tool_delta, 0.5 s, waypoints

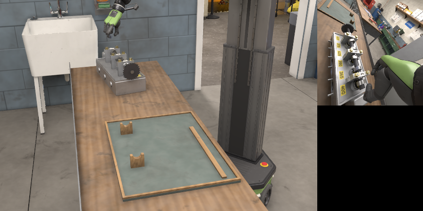R -247 514 1913, -16 99 7, -42 0 -91, 17, tips 17 25 107, 17 69 108, 6 44 74, -10 40 66. Base. Camera 1562, -1 43 90, 100 1 0

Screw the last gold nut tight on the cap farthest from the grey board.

R528515488496490477496t500503500i501497499m500500500r500500500 B500500500
